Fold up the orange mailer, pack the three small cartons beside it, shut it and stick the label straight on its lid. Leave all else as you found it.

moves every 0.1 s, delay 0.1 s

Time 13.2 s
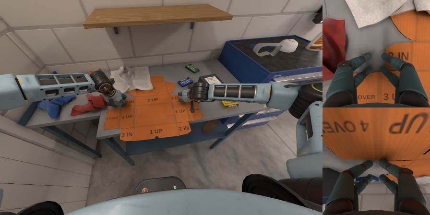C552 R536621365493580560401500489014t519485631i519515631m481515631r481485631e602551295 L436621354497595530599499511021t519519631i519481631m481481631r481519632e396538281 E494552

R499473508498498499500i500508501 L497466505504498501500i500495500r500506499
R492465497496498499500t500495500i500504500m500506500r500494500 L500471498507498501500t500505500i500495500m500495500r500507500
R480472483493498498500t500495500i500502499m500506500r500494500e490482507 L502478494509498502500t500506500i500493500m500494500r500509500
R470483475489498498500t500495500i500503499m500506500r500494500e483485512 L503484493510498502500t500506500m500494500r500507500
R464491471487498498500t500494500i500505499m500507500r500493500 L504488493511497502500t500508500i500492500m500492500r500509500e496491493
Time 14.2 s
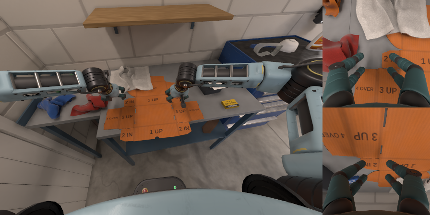C552 R517607351495593537402501482045t519469631i519530631m481530631r481470631e590541302 L438605353490585552598501518056t519536631i519464631m481464631r481536631e392532274 E494552

R459494467486498498500t500492500i500508500m500509500r500492500 L510490493511497502500t500509500i500490500m500490500r500510500e501499501
R459494467486498497500t500495500m500505500 L511490493511497502500t500505500i500495500m500494500r500505500e502500502
R457494467486497498500t500492500i500508500m500508500r500492500 L512491493511497502500t500510500i500490500m500490500r500510500
R457494466486497498500t500495500 L512491494511498502500t500505500i500494500m500494500r500506500
R456493466486497498500t500495500i500505500m500506500r500495500 L513490494511498502500t500506500i500493500m500493500r500507500
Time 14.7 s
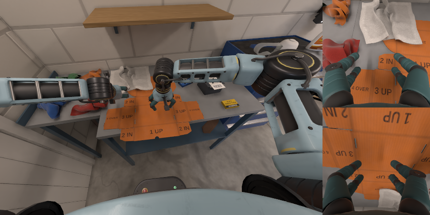C552 R498605336498599516402501478064t519460631i519540631m481540631r481460631e573539308 L442600350485574565597501522077t519547631i519454631m481454631r481546631e392532273 E494552

R459493468488497498500i500503500m500503500r500497500 L513491495511498502500
R472495477492498499500 L509494496
R487497489496499500500 L505497497504499501500
hold
R501500499
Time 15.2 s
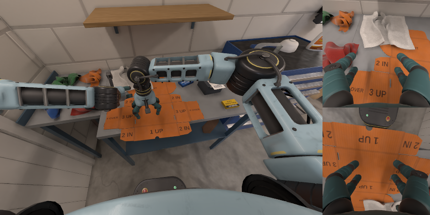C552 R483602324500600500403501475074t519455631i519544631m481545631r481456631e558540310 L446596349481564574597500525089t519553631i519447632m481447631r481552631e394532276 E494552

hold
hold
hold
hold
R502500500 L501500499
hold
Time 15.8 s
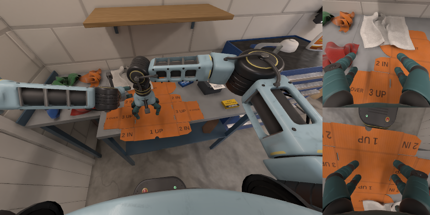C552 R483602324500600500403500475074t519455631i519545631m481545631r481456631e558540310 L446596349481564574597500525089t519553631i519447632m481447631r481553631e394532276 E494552

hold
hold
B501500499
B508499494
B519496484
B531493475
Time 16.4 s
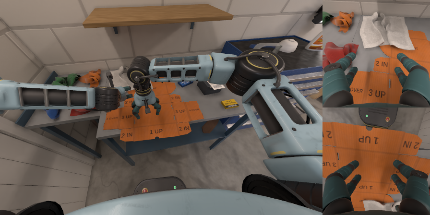C552 R483602325500600500403500475074t519455631i519545631m481545631r481456631e558541311 L446596349481564575597500525089t519553631i519447632m481447631r481553631e394532277 E494552

B539492469
L502501503 B540492468
B535493472
B524495481
B510497491
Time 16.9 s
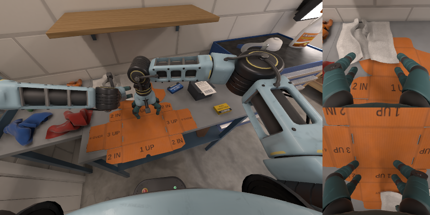C553 R483603324500600499403500475074t519455631i519545631m481545631r481455631e558540308 L446597348481565574597500525089t519553631i519447632m481447631r481553631e394532274 E494552

hold
hold
hold
hold
hold
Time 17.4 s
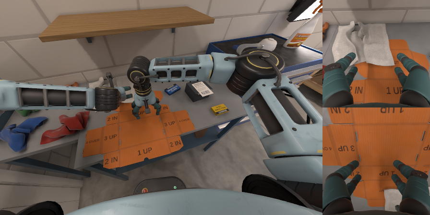C552 R483602324500600500403500475074t519455631i519545631m481545631r481455631e558541311 L446596349481564575597500525089t519553631i519447632m481447631r481553631e394532277 E494552

hold
hold
hold
hold
hold
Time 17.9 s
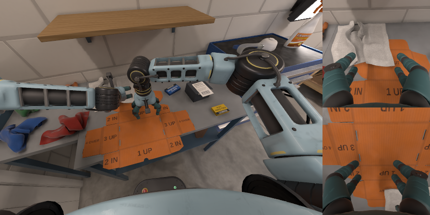C552 R483603324500600500403500475074t519455631i519545631m481545631r481455631e558540310 L446597349481564574597500525089t519553631i519447632m481447631r481553631e394532276 E494552

R500520500 L500522501
R500539499 L499542503
R500546499 L499551505
R500540500 L499545507
R500529499 L499533505e510516511
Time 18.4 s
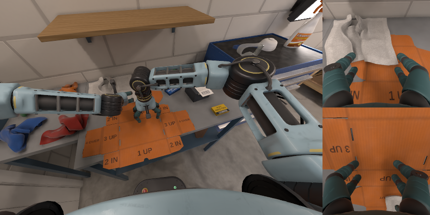C552 R483613324500600500403500475074t519455631i519545631m481545631r481455631e557546310 L446608350480564574597500526089t519553631i519447632m481447631r481553631e396538279 E494552

R501521498 L499523503
R501515499 L500513501
R501512499
R501508499
Rm500501500
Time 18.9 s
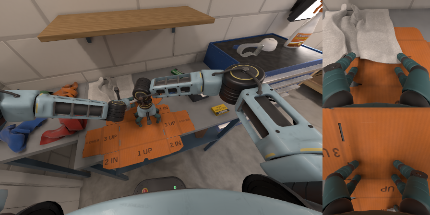C552 R483623324500600500403500475074t519455631i519545631m481544631r481455631e556550311 L445619352481564574597500525089t519553631i519447632m481447631r481553631e398543283 E494552

Rt500501500i500501500
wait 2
Rm500502500
hold
L500499501
Ri500501501
Rt500501501
Rr500499500
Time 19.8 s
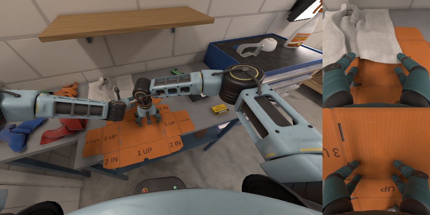C552 R483623325500600500403500475074t519455631i519545631m481545631r481455631e556550311 L445619353481564574597500525089t519553631i519447632m481447631r481553631e398543283 E494552

hold
hold
L499500505
L496501516501500501500
L494501525502500501500
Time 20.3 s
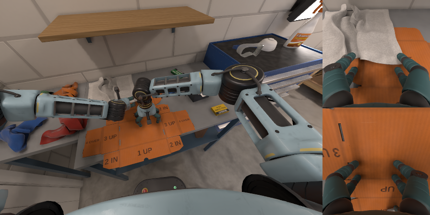C552 R483623325500600500403500475074t519455631i519545631m481545631r481455631e556550311 L445619354480564574597500525089t519553631i519447632m481447631r481553631e398543283 E494552

Ri500502500 L493501529503500501500
Ri500502501m500502501 L492500529503500501500
L492500529503500501500
L493500530503500500500
Rm500502500 L493501530503500500500
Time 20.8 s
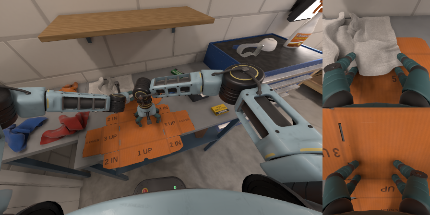C552 R483623325500600500403500475074t519455631i519545631m481545631r481455631e556550311 L441619367479561577597501526089t519553631i519447632m481447631r481553631e401545285 E494552

Rt500501500i500502500 L492501530503500501500
L492501529503501501500
L492501529504500501500
Rr500501500 L492501530504500501500
L492501530503500501500
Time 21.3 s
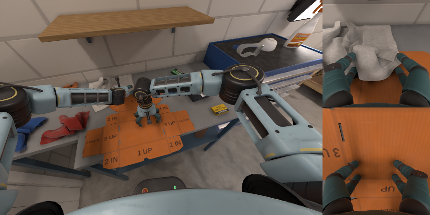C552 R483623325500600500403500475074t519455631i519545631m481545631r481455631e556550311 L438619381479557580597500526089t519553631i519447632m481447631r481554631e405548288 E494552

L492501530503500501500
L492501529503500501500r500498500
L492501529503500502500
Rr500500501 L492501530503500502500
L492501530503500501500
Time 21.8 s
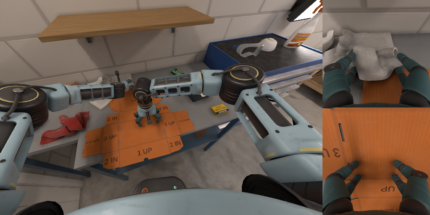C552 R483623325500600500403500475074t519455631i519545631m481545631r481455631e556550311 L434619395478553582597500525089t519553631i519447632m481447631r481554631e411552292 E494552

Rt500501501 L494500524503500501500
L496499513r500500501
hold
hold
Ri500502500m500501500 Lr500500499
hold
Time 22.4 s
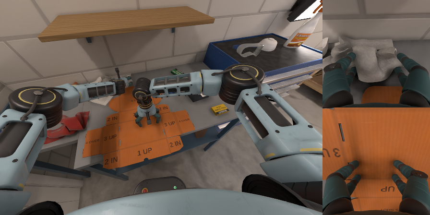C552 R483623325500600500403500475074t519455631i519545631m481545631r481455631e556550311 L432619402478550583597501526089t519553631i519447632m481447631r481553632e418556294 E494552

R501498500t500500501 L502495495
R501479500t500500501 L504485486
R506465508500501501500t500499500 L505473476
R515461520500504501500i500499500r500500499 L504465466r500500501
R523468531500506500500t500499499i500496500m500497500r500502500 L502464461500499499500t500497500i500502500m500504500r500495501
R527476539500507500500t500506500i500486500m500486500r500512500 L500469460498496498500t500488501i500516501m500517501r500481501e475474484
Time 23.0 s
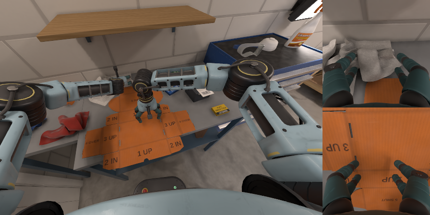C552 R485613327500600500403500476076t519455632i519547631m481546631r481455632e559546310 L433612394478550584597500525089t519553631i519447632m481447631r481553631e410549290 E494552

R529479542500507500500t500502500i500495500m500495500r500505500 L500478465496492496500t500495500i500504500m500505500r500495500e484480488
R529481543501508500500t500499500i500503500m500502500r500497500 L500488473494487493500t500497500i500503500m500503500r500498500e496487496
R524484534501506500500m500507500 L501495480492483491500t500497499i500501499m500502499r500500499
R514490519 L501498484491481491500t500496500
R506496506 L502499484491481491500t500495500i500503499m500504500r500496500
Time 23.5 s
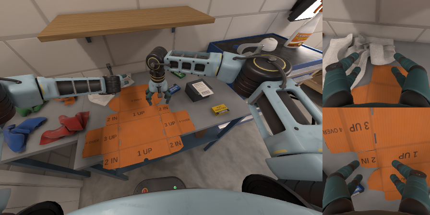C552 R497603346499600500401499487071t519455632i519543631m481542631r481457632e565542310 L433603380471557577592495539075t519545631i519454632m481455631r481544631e403541285 E494552

L501500484491481490500t500495500i500504500m500505500r500495500
L501501484491481490500t500495500i500504500m500505500r500495500
L501502484491481490500t500495500i500505500m500505500r500495500
R500500499500501500500 L501502484491481491500t500495500i500510500m500505500r500495500
L500502484491481491500t500495500i500505500m500505500r500495500
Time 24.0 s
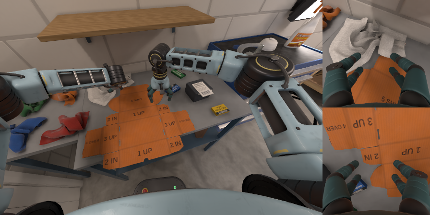C552 R498603347500600500401500488074t519455632i519545631m481545631r481455632e565542310 L433603373461572557575489565062t519537631i519460631m481462631r481538631e406540287 E494552

L499502484491481491500t500495500i500510500m500505500r500495500
L499502484491481490500t500495500i500505500m500505500r500495500
L498502484491482490500t500495500i500507500m500510500r500493500
L498502484491482490500t500495500i500505500m500505500r500495500
L497503484491481491500t500495500i500506500m500510500r500489500
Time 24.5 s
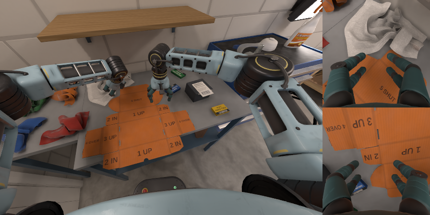C552 R498603347500600500401500489074t519455632i519545631m481545631r481455632e565542310 L433605366459585534551490586044t519530631i519470631m481469631r481531631e408541289 E494552

L498503484491481491500t500495500i500506500m500506500r500495500
L497503484492481491500t500495500i500506500m500506500r500494500
L497503484492482491500t500495500i500506500m500504500r500496500
L497502487493485492500t500496499i500506498m500506498r500493498
L498501492t500489496i500517494m500517494r500483494
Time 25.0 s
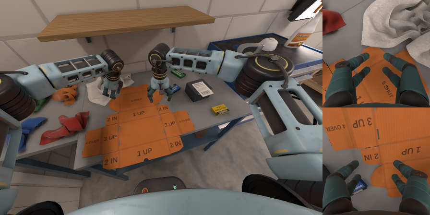C552 R498603347500600500401500489074t519455632i519545631m481545631r481455632e565542310 L431607358466593511522497597028t519522631i519478631m481479631r481522631e408543289 E494552

Lt500496499i500506498m500506498r500494498
Lt500493498i500511497m500510497r500490497
Lt500505502i500492503m500492503r500508503
hold
Lt500505502m500491503
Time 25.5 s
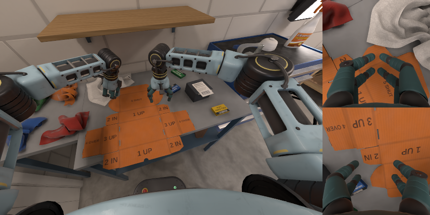C552 R498603347500600500401500489074t519455632i519545631m481545631r481455632e565542310 L431607356469595505515500599009t519514629i519490628m481489628r481511628e408544289 E494552

hold
L501499498
hold
L501499498500499500500
hold
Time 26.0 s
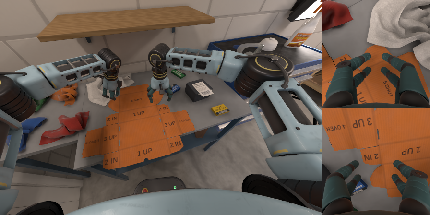C552 R498603347500600500401500489074t519455632i519545631m481545631r481455632e565542310 L431607356469595505515500599023t519520631i519481631m481481631r481519631e408544289 E494552

hold
B499500501
B490500509
L500499498 B475501523
B462501536
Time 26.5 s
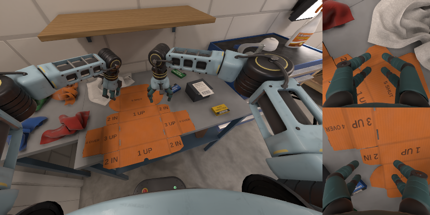C553 R498603347500600500401500489074t519455632i519545631m481545631r481455632e565542308 L431608356469595504514500599023t519520631i519481631m481481631r481519631e408544287 E494552

B456500541
B460500537
B472501525
B489500510
hold
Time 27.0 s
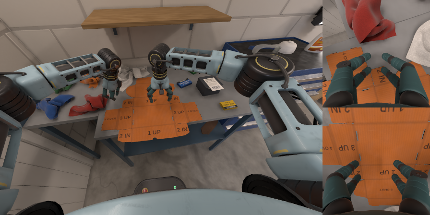C552 R498602348500600501401500489074t519455632i519545631m481545631r481455632e565542313 L431606357469595506514499599023t519520631i519481631m481481631r481519631e408544292 E494552

hold
hold
hold
hold
hold
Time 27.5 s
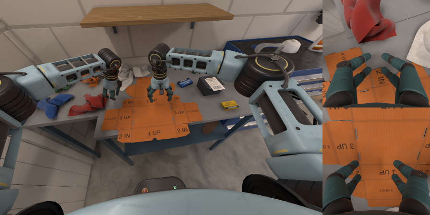C552 R498603347500600500401500489074t519455632i519545631m481545631r481455632e565542309 L431607356469595505514500599023t519520631i519481631m481481631r481519631e408544288 E494552

hold
hold
hold
hold
R500520497 L500513497
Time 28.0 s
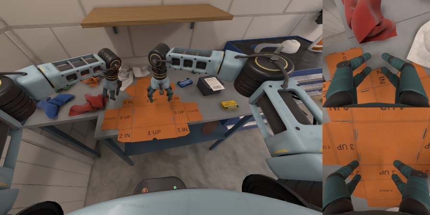C552 R498603347500600500401500489074t519455632i519545631m481545631r481455632e565542309 L431607356469595505514500599023t519520631i519481631m481481631r481519631e408544289 E494552

R499540497 L499528497
R499548497 L500535498
R500542499 L501531499500501500500
R500530498 L502519498
R501521498 L501508498
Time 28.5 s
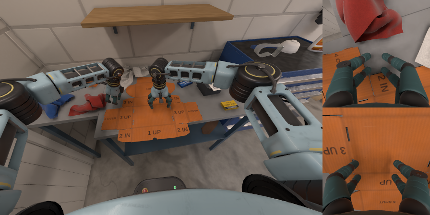C552 R498617347500600500401500489074t519455632i519545631m481545631r481455632e564549310 L431618356469595504514500599023t519520631i519481631m481481631r481519631e409549289 E494552

R501514498
R501512499
R501510499i500499500m500499500r500501500
Rt500504500i500493500m500493500r500507500
Rt500508500i500487500m500488500r500513500
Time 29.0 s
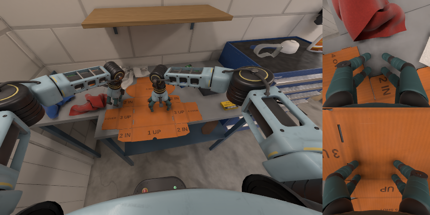C552 R498623348500600501401500489075t519454631i519545631m481545631r481454631e563552311 L431620356469595505515500599023t519520631i519481631m481481631r481519631e409550290 E494552

Rt500509500
Rt500507500i500490500m500490500r500511500
Rt500504500i500495500m500495500r500507500
Rt500502500i500498500m500498500r500504500
Ri500499500m500499500r500503500
Rt500501500i500500501m500501500r500502500
Rt500500501i500501501r500501501 L501500501
Rm500502501 L500500502
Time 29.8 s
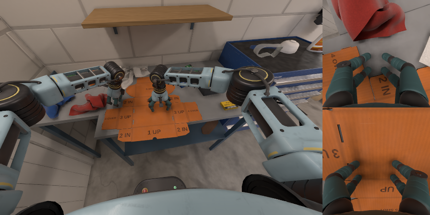C552 R498623348500600500401500489069t519457630i519542631m481541631r481457631e563552311 L431620356469595505515500599023t519520631i519481631m481481631r481519631e409550291 E494552

Rr500500501
Ri500502500m500502500
Rt500499500 L501500500
hold
Rm500503500r500499500
L501502501
L503506501500499500500
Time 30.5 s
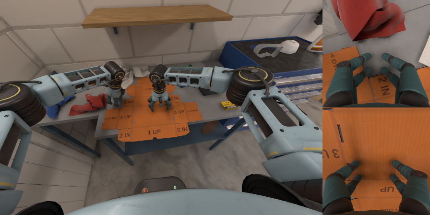C552 R498623348500600500401500489069t519456631i519542631m481541631r481457631e563552311 L431620357469595505515500599023t519520631i519481631m481481631r481519631e409550291 E494552

L505508501
L508506501
L510505501
L511504501
L509504501
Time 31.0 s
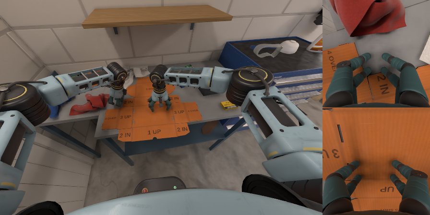C552 R498623348500600500401500489069t519456631i519542631m481541631r481457631e563552311 L434622357469595505514500599023t519520631i519481631m481481631r481519631e411551292 E494552

hold
L504504501500501495500m500499501r500502501
L503505500501501488500
L502505500504501483500m500499501r500503501
L502505499508501483500
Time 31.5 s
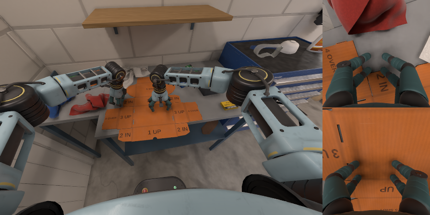C552 R498623348500600500401500489069t519456631i519541630m481541631r481456631e563552311 L434622358477597505514498599023t519520631i519481631m481481631r481518631e411552292 E494552

R501509499500499500500 L503503499513502486500
L504502498517502490500r500504501
L505501497519500492500m500498502
L506501497517496494500r500505501
L507502497512490496500
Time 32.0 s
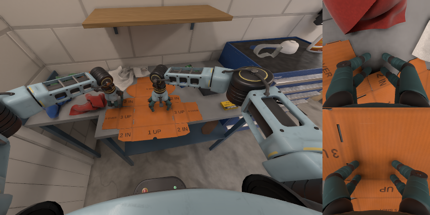C552 R498623348500600500401500489070t519455631i519541630m481541631r481456631e563552312 L434621357495596527512474596023t519520631i519481631m481481631r481518631e397552282 E494552

L507502498506484498500r500505501
L507502498502480499500r500506501
L506501498501479500500m500495501
L504500497500478500500
L503498496500478500500m500495501r500499500
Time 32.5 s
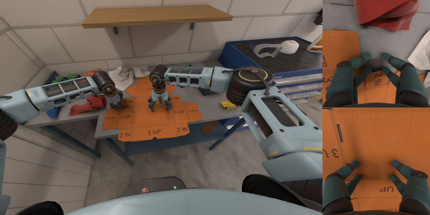C552 R498623348500600500401500489070t519455631i519541630m481541631r481456631e563552311 L435621356488594533486466593023t519520631i519481631m481482631r481522632e394553280 E494552

L503497496500477500500r500497499e507496506
L503496496500477500500m500495501
L503496498497481498500
L504497501491488495500
L505498503485494492500r500499500
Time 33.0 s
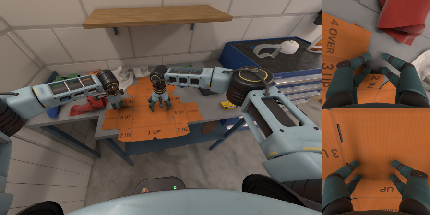C552 R498623348500600500401500489070t519455631i519541630m481541631r481455631e563552311 L434620354480595525457468585023t519520631i519481631m481480631r481520631e397552283 E494552

L505498504481497490500
L507498504482501490500
L508497504485505492500
L511495505489510494500
L513494506494516497500
